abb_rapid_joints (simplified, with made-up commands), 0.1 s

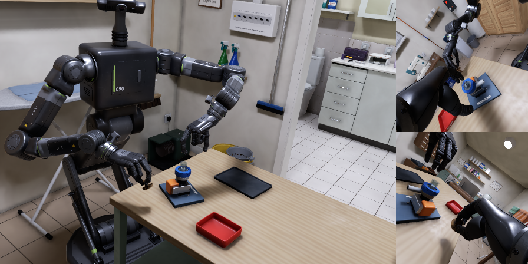R joints 4 39 -16 124 35 -40 6, 459 -165 903, 46 27 -85, 74 42 53, 5, tips 15 36 124, 24 56 125, 6 56 125, -10 43 56, -22 42 51. L joints 87 36 -88 91 117 -59 -61, 466 47 974, 10 -10 -99, 25 97 -7, 69, tips 16 -4 125, 23 -89 126, 6 -89 126, -10 -40 66, -22 -39 59. Torso joints 308. Base. Camera 1329 -766 1541, -67 63 -39, 66 75 9
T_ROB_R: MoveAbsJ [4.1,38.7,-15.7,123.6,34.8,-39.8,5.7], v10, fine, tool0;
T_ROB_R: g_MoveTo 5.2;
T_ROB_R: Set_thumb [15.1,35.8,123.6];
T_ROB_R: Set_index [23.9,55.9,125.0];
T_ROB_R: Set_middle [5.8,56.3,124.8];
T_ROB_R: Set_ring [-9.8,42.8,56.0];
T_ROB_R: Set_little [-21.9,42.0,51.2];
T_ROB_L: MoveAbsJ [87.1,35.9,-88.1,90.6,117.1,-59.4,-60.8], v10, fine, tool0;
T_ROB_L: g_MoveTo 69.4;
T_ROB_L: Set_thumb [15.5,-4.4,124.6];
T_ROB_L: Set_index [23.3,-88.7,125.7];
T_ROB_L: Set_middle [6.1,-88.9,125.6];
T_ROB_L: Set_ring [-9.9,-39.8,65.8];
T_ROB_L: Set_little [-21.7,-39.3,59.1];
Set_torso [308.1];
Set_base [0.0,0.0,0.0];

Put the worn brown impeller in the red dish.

T_ROB_R: MoveAbsJ [9.9,39.5,-14.5,127.7,36.4,-48.6,9.6], v300, fine, tool0;
T_ROB_R: g_MoveTo 0.0;
T_ROB_R: Set_thumb [15.3,45.2,120.5];
T_ROB_R: Set_index [22.1,50.8,123.2];
T_ROB_R: Set_middle [5.7,51.9,123.1];
T_ROB_R: Set_ring [-9.9,42.9,55.6];
T_ROB_R: Set_little [-21.6,42.0,51.3];
T_ROB_L: MoveAbsJ [87.8,48.5,-90.3,105.4,105.3,-43.7,-39.2], v600, fine, tool0;
T_ROB_L: Set_thumb [16.0,-4.7,124.6];
T_ROB_L: Set_index [23.3,-88.6,125.7];
T_ROB_L: Set_middle [6.2,-88.7,125.7];
T_ROB_L: Set_ring [-9.9,-40.4,66.3];
T_ROB_L: Set_little [-21.4,-39.2,59.1];
Set_torso [310.2];
Set_base [-0.1,0.1,0.0];
